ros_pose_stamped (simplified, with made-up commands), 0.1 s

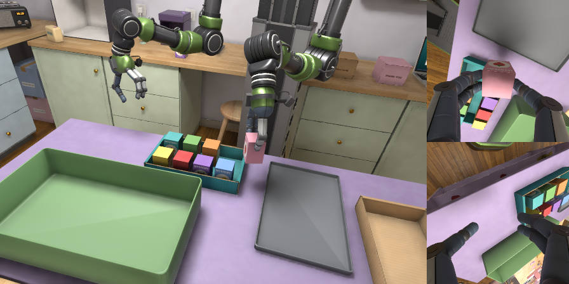R 477 -331 148, 19 42 -89, -4 91 42, 65, tips 0 -42 141, 12 40 142, -12 40 142. L 508 138 164, 0 0 -100, 85 52 0, 45, tips 0 31 145, 12 -31 147, -12 -31 147. Base. Camera 1125 312 577, -74 -36 -57, -47 88 6
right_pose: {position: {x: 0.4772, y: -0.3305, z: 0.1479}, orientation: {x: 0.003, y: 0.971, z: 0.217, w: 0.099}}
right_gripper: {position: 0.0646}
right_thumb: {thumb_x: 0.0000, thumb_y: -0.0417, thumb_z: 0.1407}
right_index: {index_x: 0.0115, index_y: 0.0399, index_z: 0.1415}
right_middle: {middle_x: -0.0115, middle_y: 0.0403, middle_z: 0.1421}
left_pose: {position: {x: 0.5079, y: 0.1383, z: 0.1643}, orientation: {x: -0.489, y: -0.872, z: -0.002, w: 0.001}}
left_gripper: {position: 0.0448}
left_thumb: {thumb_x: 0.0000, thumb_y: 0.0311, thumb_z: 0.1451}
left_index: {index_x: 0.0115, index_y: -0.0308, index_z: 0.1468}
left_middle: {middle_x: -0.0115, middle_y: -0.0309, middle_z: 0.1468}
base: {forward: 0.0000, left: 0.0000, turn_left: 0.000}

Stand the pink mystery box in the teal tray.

right_pose: {position: {x: 0.4771, y: -0.3305, z: 0.1480}, orientation: {x: 0.003, y: 0.971, z: 0.217, w: 0.099}}
right_gripper: {position: 0.0645}
right_thumb: {thumb_x: 0.0000, thumb_y: -0.0420, thumb_z: 0.1413}
right_index: {index_x: 0.0115, index_y: 0.0403, index_z: 0.1415}
right_middle: {middle_x: -0.0115, middle_y: 0.0406, middle_z: 0.1421}
left_pose: {position: {x: 0.4742, y: 0.0760, z: 0.1607}, orientation: {x: -0.578, y: -0.816, z: 0.002, w: -0.001}}
left_gripper: {position: 0.0300}
left_thumb: {thumb_x: 0.0000, thumb_y: 0.0224, thumb_z: 0.1431}
left_index: {index_x: 0.0115, index_y: -0.0232, index_z: 0.1455}
left_middle: {middle_x: -0.0115, middle_y: -0.0233, middle_z: 0.1456}
base: {forward: 0.0000, left: -0.0001, turn_left: 0.000}
